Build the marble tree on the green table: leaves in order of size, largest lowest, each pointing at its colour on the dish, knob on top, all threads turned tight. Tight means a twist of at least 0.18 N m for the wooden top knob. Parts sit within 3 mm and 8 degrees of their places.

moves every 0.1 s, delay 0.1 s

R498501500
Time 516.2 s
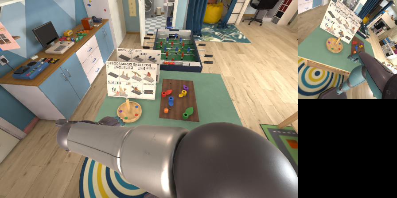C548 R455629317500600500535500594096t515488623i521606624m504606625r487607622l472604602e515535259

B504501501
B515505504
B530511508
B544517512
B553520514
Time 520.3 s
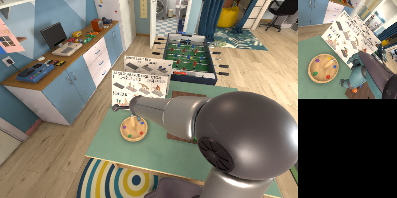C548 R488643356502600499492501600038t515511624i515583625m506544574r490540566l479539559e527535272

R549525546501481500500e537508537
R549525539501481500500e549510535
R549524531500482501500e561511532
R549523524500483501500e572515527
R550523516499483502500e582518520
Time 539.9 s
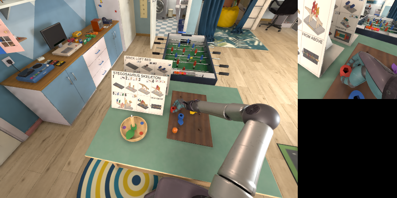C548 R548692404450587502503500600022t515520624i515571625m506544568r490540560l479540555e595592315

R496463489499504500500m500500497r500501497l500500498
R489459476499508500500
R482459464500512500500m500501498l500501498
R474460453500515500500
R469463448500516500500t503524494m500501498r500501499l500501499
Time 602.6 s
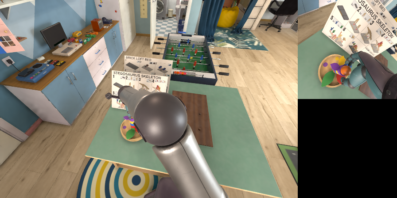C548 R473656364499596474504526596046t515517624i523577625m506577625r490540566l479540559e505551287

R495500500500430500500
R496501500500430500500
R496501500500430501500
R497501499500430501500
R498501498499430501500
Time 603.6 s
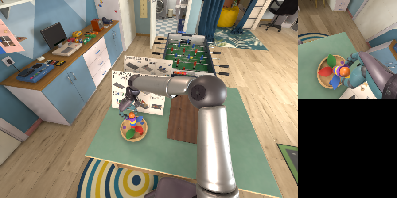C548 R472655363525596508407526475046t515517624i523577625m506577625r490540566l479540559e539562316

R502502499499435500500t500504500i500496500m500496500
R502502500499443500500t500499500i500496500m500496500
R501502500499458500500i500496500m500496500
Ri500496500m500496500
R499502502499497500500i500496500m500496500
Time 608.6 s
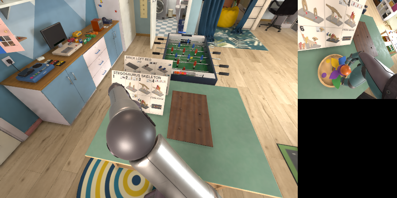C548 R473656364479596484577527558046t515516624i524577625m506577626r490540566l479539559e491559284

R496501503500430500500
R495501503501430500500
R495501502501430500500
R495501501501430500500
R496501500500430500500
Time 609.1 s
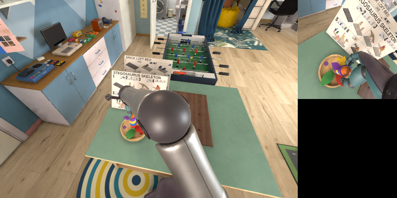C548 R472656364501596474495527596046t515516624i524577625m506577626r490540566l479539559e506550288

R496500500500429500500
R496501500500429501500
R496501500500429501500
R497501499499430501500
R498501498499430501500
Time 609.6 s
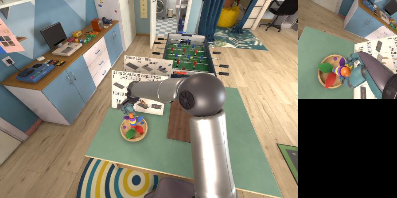C548 R472656364524596487417527549046t515516624i524577625m506577626r490540566l479539559e528551303

R499501498499430501500
R500501498499430501500
R501501499499430501500t500504500i500496500m500494499
R501502499499430500500
R502502499499431500500t500504501i500496501m500495500
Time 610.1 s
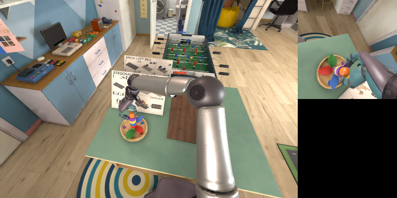C548 R472655363523596512413526458041t515518624i524575625m506573625r490540566l479539559e539564317

R502502499499439500500t500499500i500496500m500496500
R501502500499450500500i500496500m500495500
R500503501499467500500i500495500m500495500
R500503501500485499500i500496500m500495500
R499502502500508499500i500495500m501495500
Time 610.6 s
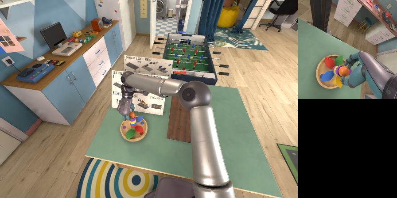C548 R472655363509597524464526410035t515518624i524568625m506566625r490540566l479539559e536574323

R498502502500527499500i500495500m501495500
R497502503500547500500i500495500m500495500
R497502505500560500500i500495500m499500500
R498502506500569500500t500503500i500499500m500498499
R498502506500572501500t501511499i499497499m500495498r500500499l500500499e505459470
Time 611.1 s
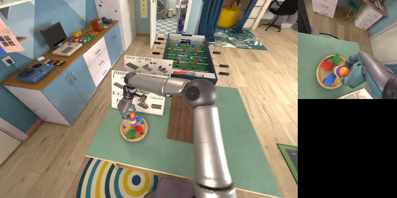C548 R472656363521596517426527438031t515517624i524562626m506562626r490540566l479539559e538570321

R499502506500573501500t502519497i498493497m500491496r500500497l500500497
R500502506500573501500t503523495i498490496m499488495
R500502505500573500500r500500497l501500497
R501502504500571500500t504521495m499487494r500500497
R502503503500568500500l501501498
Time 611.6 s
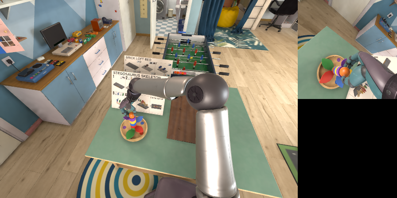C548 R472656364526596494406526520027t513520624i524562625m506563626r490540562l479539556e535556310

R502503502500566500500r500500497l500500498
R502503501500564500500
R502503500500563500500m500486494r500501497l500500498
R502503499500563500500
R502503499500564500500
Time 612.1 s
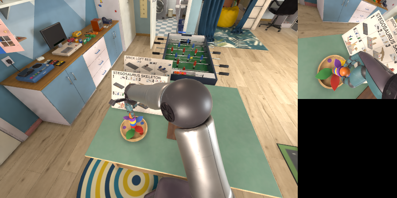C548 R472656365509597476467526591027t513521624i524563625m506564626r490541558l479540553e518549295

R502503498500566499500t505519496m500485494r499501499l500501499
R501503497500568499500
R500503496499571499500
R499503496500572500500r500501499l500501499
R498503496500573500500
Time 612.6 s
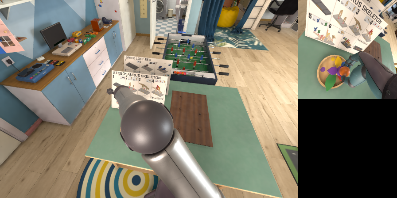C548 R474656365485597479554526580027t515522624i524563625m506564626r490542557l478541552e498553284

R497503495500573500500
R496503495499573500500
R495504496499573500500
R494504496499573501500
R493504497500571501500t501513497i499491497m499488495r500501500
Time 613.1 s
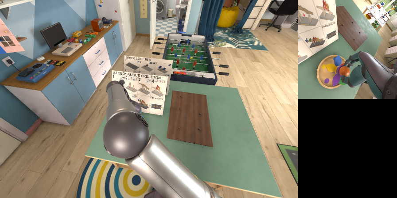C548 R474656364475597502597525496027t516522624i524564625m506564626r490542556l478542551e487565286

R493503498500564501500t500504499i499497499m500496498r500501500
R493503499499553501500t500499500i500501500m500501500r500499500e498511509
R494503500499535501500t500496500i500503500m500503500r500499500e499505504
Rt500494500i500504500m500505500e499500499
Rt499492500i499511499m500514499r500499504l500499504
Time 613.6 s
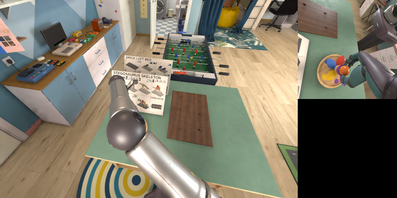C548 R473656363482597519567526430033t516520624i525568625m506567626r490542556l478542551e485573293

Rt499498500i499511499m500511499l500499503
Ri499507500m500505500r500499507l501498506
Ri500501501l500500503
R500502502500493500500i500498501m500499500r500500504l500500503
R500502503500481499500i500498500r500500502l500500502
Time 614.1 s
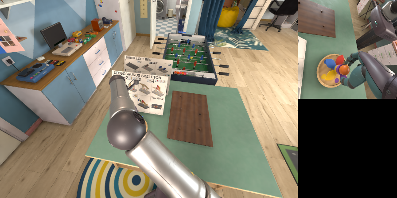C548 R473656363482596519565526428047t515516624i524578625m506577626r490540564l478540557e485573293

R500502503500464499500r500500502
R500501504499448499500
R500501505499438499500l501500501
R500501505499432498500
R499502505500431498500
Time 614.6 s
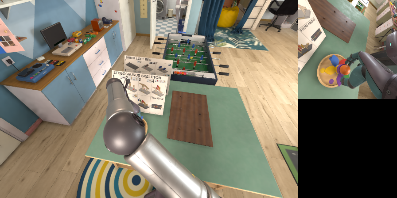C548 R473656363475597506594526477046t515516624i524577625m506577625r490540566l479540559e485570289

R498502505500430498500l500499501
R497502505501430499500
R497501504501429499500
R496501503501430499500
R496501503501430499500
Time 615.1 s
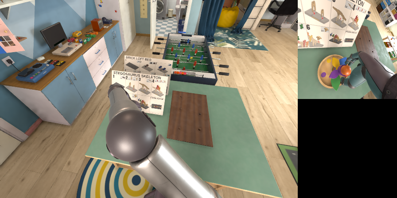C548 R473656364480597486578524558046t515516624i524577625m506577625r490540566l479539560e491559283

R496502503502430499500
R496502502502430500500
R496501501502430500500
R496501501501430501500
R496501501501430501500
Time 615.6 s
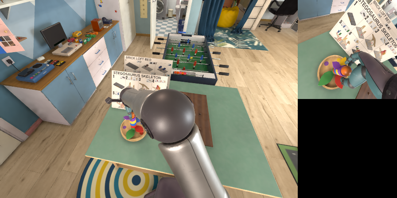C548 R473657364501597477495523597046t515516624i524577625m506577625r490540566l479539560e508549288

R497501501501430501500
R497500500501430502500
R497500500501430502500
R498500499500430503500
R499500499499430503500
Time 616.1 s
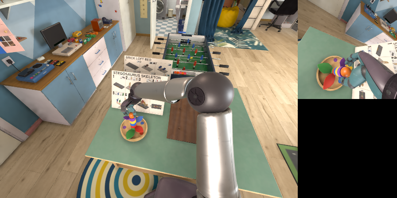C548 R472656363520598492411521541046t515516624i524577625m506577625r490540566l479539560e534552305

R500500499498429502500
R500501500498429502500
R501502500498430502500t500504501i500495500m500495500
R502502500498430502500
R502502500498435501500t500499500i500495500m500495500
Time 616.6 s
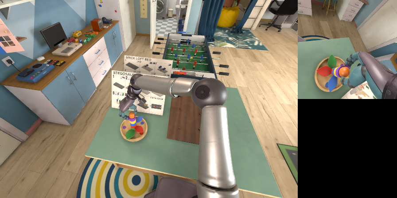C548 R472656363517598509412519457044t515517624i524575625m506576625r490540566l479539560e544569321

R501502500498443500500i500495500m500495500
R501502500499458500500i500495500m500495500
R500502501i500495500m500495500
Ri500495500m500495500
R500502502499497499500i500495500m500495500
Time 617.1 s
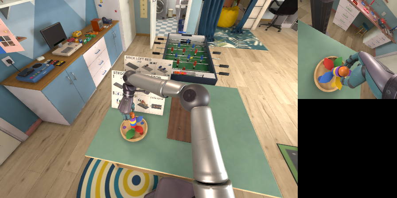C548 R472656363506598517464518408036t515516624i524566625m506567625r490540566l479539560e538579327

Ri500500499m500495500
Ri500501500m500495500
Rt500502500i500498500m500499500
Rt501513498i499493498m500495497r500500499l500501499
R499503503500509500500t502528494i498486496m499488494r500500497l501500497
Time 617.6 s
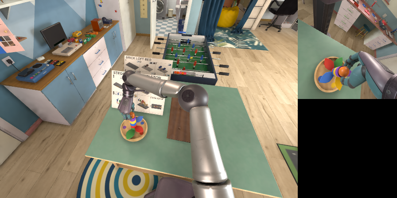C548 R472656363506599516466517408032t515517624i524565626m506563626r490540566l479539560e537580327

R498503503500522500500t504539486i497480492m499481490l501500497
R498502503500540500500t504540485i497479492m499481490r500500497l501500497
R497503503500555500500t504541484i497477491m499478489r500500497l501500497
R498503503500566500500r500500497
R498503503500571500500r500500497l500500498
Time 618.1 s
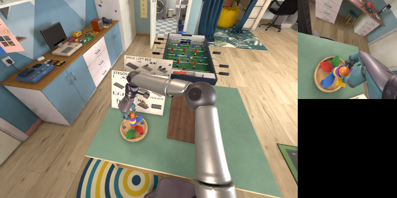C548 R472656363513598512430518431025t514521624i526562625m504560624r490540561l479539555e541576325

R499503503500573500500t507541483m502483491r500500497l500500498
R499504503500573500500
R500504502500570501500t509542483r500501498l500501498
R500504501500565501500
R500505500500559501500
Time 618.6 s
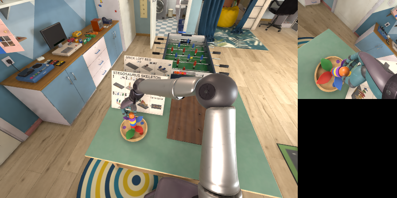C548 R472656364518598497404518521023t511522624i527561625m502559624r491541558l479540552e543559313

R499505499499554501500t510541483i493478491r499501499l500501499
R499505499499551501500
R499505499499549500500
R499506498500547500500t511541483i494477490m503482491r500501499l500501499
R498506498500547500500
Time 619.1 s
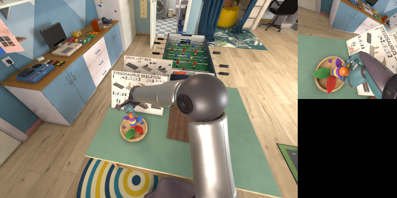C548 R472656365510598486444518581024t512522624i526562625m503559624r490542557l478541551e526548298

R497506497500547500500t507541483i495479491m501481490r500501499
R496506496499547500500e444504459
R495506496499549500500e446510462
R495506496499552500500
R496506496499557501500
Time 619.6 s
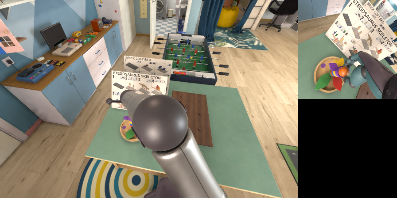C548 R474657365499599483506517598024t507523623i525562625m509562625r490543556l478542550e504549284

R495505496499563501500
R495505497500560501500
R494505497500551500500
R493505498499541501500
R493505499499534501500
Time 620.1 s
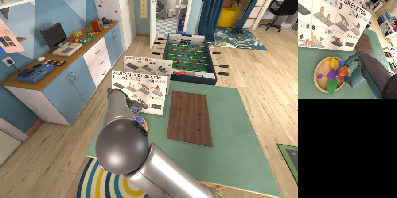C548 R474657365488599489574516565023t506524623i525562625m509563625r490543556l478542550e486560278

R492505499499530502500
R493505499500528501500
R492505500500527502500
R493505500500527502500
R493505501500527502500
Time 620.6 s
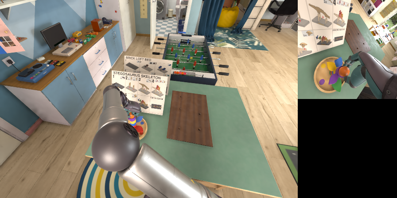C548 R474657364485599495594516529023t506524623i525562625m509563625r490543556l478542550e482567281

R493505501500527502500
R493505501500521501500
hold
R493505502500505502500
hold
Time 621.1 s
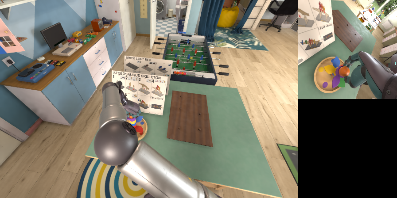C548 R474657364484599500599516501023t505525622i525562625m510563625r490543556l478542550e480572285

hold
R493505503500501502500t515537485i495479491m495477489
R493505503500508501500
R493505503500515501500
R494505502500522501500
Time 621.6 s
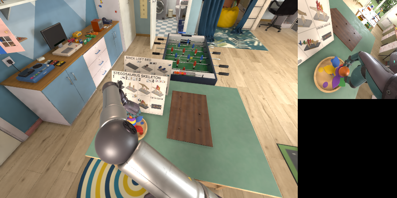C548 R474657364484599500599516496023t506525622i526561625m511563625r490543556l478542550e480572286

R494505502501525502500
R494505502501527502500
R494505503501527502500
R494505503501526501500t517537485m494476488
R494505503501524501500
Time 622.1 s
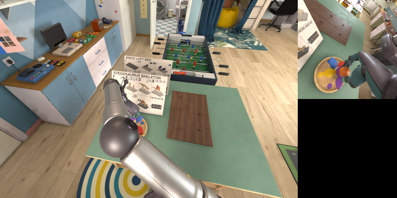C548 R474657363485599506591516462022t504525622i526561625m511564625r490543556l478542550e480576290

R495505503500518501500
hold
Rt519537485i495478490
hold
hold
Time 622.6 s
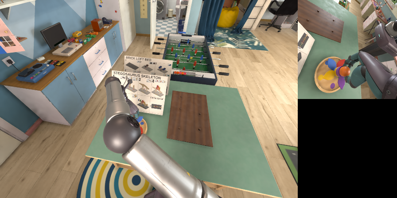C548 R474657363487599509582516446021t504526622i527561625m506563625r490543556l478542550e481579294

hold
R496504504501506501500
R496504504501512501500
R496504504500516501500t519537485i492477490
R497504504500517501500
R498504504500513501500
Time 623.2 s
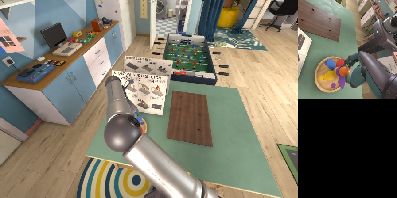C548 R473657363487599511578517440021t504526622i528561625m506562625r490543556l478542550e482579295

hold
hold
hold
hold
R499504504500498500500t511520496i496488496m500488495
R499504504500495500500t501500500i500499500m500499500
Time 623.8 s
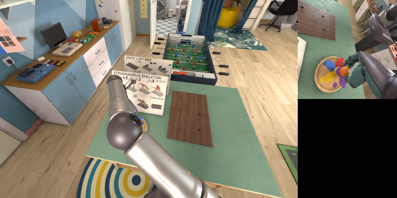C548 R473657363488599512570517430021t504526622i526562625m505562625r490543556l478542550e483580296

R499503504500492500500t500498500i500502500m500502500
R498502504500490501500t501496500i501504500m500504500
R498500503500491501500t505491501i500512500m500511500r500499502l500499501
R499497502t508480501i499524499m501523499r500498506l501498505
R499493501500497500500t508485501i498521499m501522499r500499505l500499504
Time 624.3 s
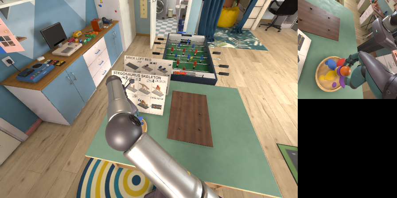C548 R473657363486598511577518438039t506518623i526572626m505571625r490542557l478541551e482579295

R499489501t506492501i498511500m501512500r500499503l501498504e499490489
R499480502t504499501i499501500m500502500r500500502l500499504
R499471502m500498501r500500502l501499504
R499462502t502501500r500500502
R499458502r500500502
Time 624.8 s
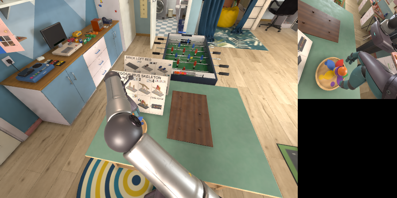C548 R473649363486598511578518440065t514506624i524586625m506587625r490541563l479539558e483576293

R499460502r500500502l500500501
R499466502r500500502
R499476502
R499484502
Rr500500501
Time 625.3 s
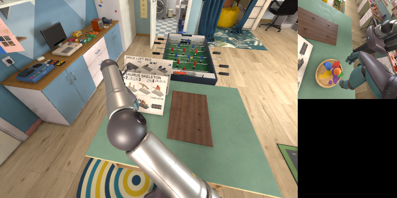C548 R473634363486598511578518440064t515507624i524586625m506586626r490541565l479539560e486571292

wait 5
R498502502
hold
hold
R498502502500498500500t500506500i500494500m500495499
R498503503500497500500
R498506503499492499500t500501500i500499500m500499500
